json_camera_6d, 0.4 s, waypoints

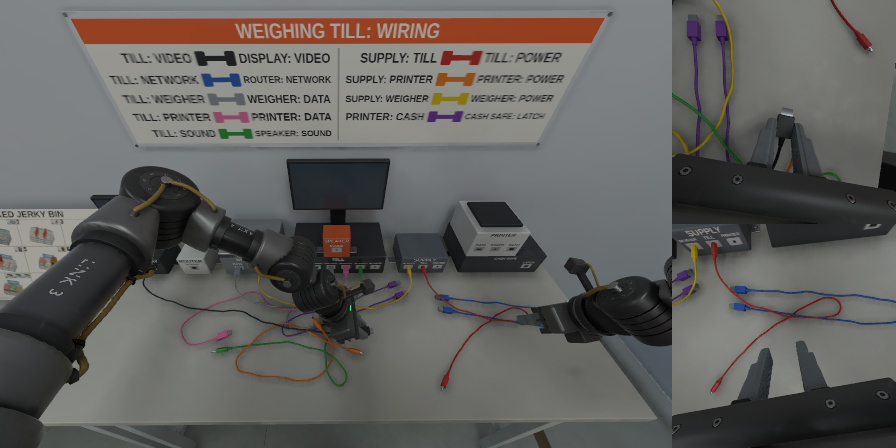R 427 206 565, -7 39 92, 99 -11 13, 30. L 64 261 642, 50 62 61, 7 67 -74, 19. Base. Head 0 42. Camera 681, 0 -74 -67
{"right": {"position": [0.427, 0.206, 0.565], "rotation": [-0.154, -0.912, 0.380, 0.985, -0.113, 0.129], "gripper": 0.030}, "left": {"position": [0.064, 0.261, 0.642], "rotation": [0.864, -0.410, -0.293, 0.068, 0.672, -0.738], "gripper": 0.019}, "base": [0.000, 0.000, 0.000], "head": [0.000, 0.737]}

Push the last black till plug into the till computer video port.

{"right": {"position": [0.427, 0.206, 0.565], "rotation": [-0.155, -0.912, 0.379, 0.985, -0.114, 0.128], "gripper": 0.030}, "left": {"position": [0.023, 0.221, 0.623], "rotation": [0.799, -0.594, -0.091, 0.384, 0.622, -0.683], "gripper": 0.000}, "base": [0.000, 0.000, 0.000], "head": [-0.001, 0.737]}
